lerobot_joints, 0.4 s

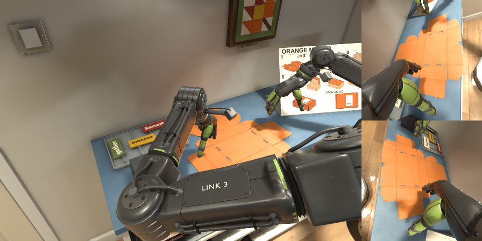R joints 47 39 -40 105 67 -85 -13, 469 -158 116, -7 -13 -99, 51 85 -14, 96, tips 15 -12 123, 21 106 124, 4 106 125, -13 107 122, -28 104 102. L joints 49 56 -50 111 75 -73 -5, 444 207 109, -10 10 -99, -62 77 14, 96, tips 15 12 123, 21 -106 124, 4 -106 125, -13 -107 122, -28 -104 102. Torso joints 382. Base. Camera -55 514 620, 75 -33 -58, -42 -90 -4
{"right_j1.pos": 46.7, "right_j2.pos": 39.2, "right_j3.pos": -40.4, "right_j4.pos": 104.9, "right_j5.pos": 67.5, "right_j6.pos": -85.4, "right_j7.pos": -13.2, "right_grip.pos": 100, "right_thumb_x.pos": 15.0, "right_thumb_y.pos": -12.1, "right_thumb_z.pos": 123.1, "right_index_x.pos": 21.1, "right_index_y.pos": 105.7, "right_index_z.pos": 124.2, "right_middle_x.pos": 4.0, "right_middle_y.pos": 106.3, "right_middle_z.pos": 125.3, "right_ring_x.pos": -12.5, "right_ring_y.pos": 106.7, "right_ring_z.pos": 121.6, "right_little_x.pos": -28.1, "right_little_y.pos": 104.4, "right_little_z.pos": 102.2, "left_j1.pos": 49.2, "left_j2.pos": 55.7, "left_j3.pos": -50.0, "left_j4.pos": 111.4, "left_j5.pos": 74.5, "left_j6.pos": -72.5, "left_j7.pos": -5.1, "left_grip.pos": 100, "left_thumb_x.pos": 15.1, "left_thumb_y.pos": 12.0, "left_thumb_z.pos": 123.1, "left_index_x.pos": 21.1, "left_index_y.pos": -105.7, "left_index_z.pos": 124.2, "left_middle_x.pos": 4.0, "left_middle_y.pos": -106.2, "left_middle_z.pos": 125.3, "left_ring_x.pos": -12.5, "left_ring_y.pos": -106.9, "left_ring_z.pos": 121.5, "left_little_x.pos": -28.1, "left_little_y.pos": -104.4, "left_little_z.pos": 102.2, "t1.pos": 381.6, "forward.pos": 0.0, "left.pos": 0.0, "turn_left.pos": 0.0}

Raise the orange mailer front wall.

{"right_j1.pos": 46.7, "right_j2.pos": 39.2, "right_j3.pos": -40.4, "right_j4.pos": 105.0, "right_j5.pos": 67.5, "right_j6.pos": -85.4, "right_j7.pos": -13.2, "right_grip.pos": 92, "right_thumb_x.pos": 55.0, "right_thumb_y.pos": 17.9, "right_thumb_z.pos": 123.1, "right_index_x.pos": 22.1, "right_index_y.pos": 117.7, "right_index_z.pos": 118.2, "right_middle_x.pos": 4.0, "right_middle_y.pos": 117.3, "right_middle_z.pos": 123.3, "right_ring_x.pos": -12.5, "right_ring_y.pos": 111.7, "right_ring_z.pos": 120.6, "right_little_x.pos": -28.1, "right_little_y.pos": 105.4, "right_little_z.pos": 101.2, "left_j1.pos": 49.2, "left_j2.pos": 55.7, "left_j3.pos": -50.0, "left_j4.pos": 111.4, "left_j5.pos": 74.5, "left_j6.pos": -72.5, "left_j7.pos": -5.1, "left_grip.pos": 100, "left_thumb_x.pos": 15.0, "left_thumb_y.pos": 12.0, "left_thumb_z.pos": 123.1, "left_index_x.pos": 21.1, "left_index_y.pos": -105.6, "left_index_z.pos": 124.2, "left_middle_x.pos": 4.0, "left_middle_y.pos": -106.2, "left_middle_z.pos": 125.3, "left_ring_x.pos": -12.6, "left_ring_y.pos": -106.9, "left_ring_z.pos": 121.5, "left_little_x.pos": -28.2, "left_little_y.pos": -104.4, "left_little_z.pos": 102.2, "t1.pos": 381.6, "forward.pos": 0.0, "left.pos": 0.0, "turn_left.pos": 0.0}
